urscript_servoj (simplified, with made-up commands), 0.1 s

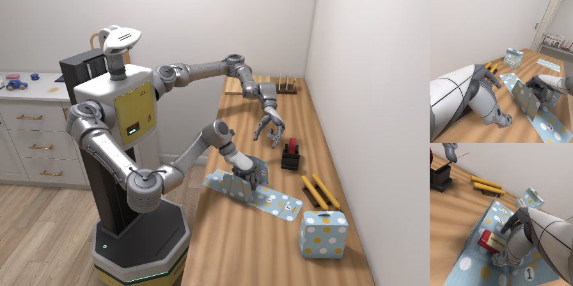R joints 71 34 -72 115 36 -97 96, 635 -6 855, 7 -1 -100, 99 -10 7, 35, tips 13 15 134, 16 86 136, 6 47 80, -11 43 71. L joints 58 75 -55 119 89 -34 58, 632 171 946, -16 -69 -71, -97 22 0, 48, tips 12 -7 134, 16 -95 135, 7 -47 80, -11 -44 72. Torso joints 592. Base. Camera 994 -846 1643, -42 72 -55, 87 50 -1
right: servoj([1.2404, 0.5853, -1.2554, 2.0087, 0.6306, -1.7006, 1.6801])
right: rq_move(168)
right: set_thumb([0.013, 0.015, 0.134])
right: set_index([0.016, 0.086, 0.136])
right: set_middle([0.006, 0.047, 0.080])
right: set_ring([-0.011, 0.043, 0.071])
left: servoj([1.0138, 1.3090, -0.9547, 2.0720, 1.5526, -0.6002, 1.0162])
left: rq_move(138)
left: set_thumb([0.012, -0.007, 0.134])
left: set_index([0.016, -0.095, 0.135])
left: set_middle([0.007, -0.047, 0.080])
left: set_ring([-0.011, -0.044, 0.072])
set_torso([0.592])
set_base([0.000, 0.000, 0.0000])

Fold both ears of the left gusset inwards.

right: servoj([1.2731, 0.5913, -1.2145, 2.0246, 0.6800, -1.7359, 1.6664])
right: rq_move(159)
right: set_thumb([0.012, 0.012, 0.134])
right: set_index([0.016, 0.090, 0.136])
right: set_middle([0.006, 0.047, 0.079])
left: set_thumb([0.012, -0.008, 0.134])
left: set_index([0.016, -0.094, 0.135])
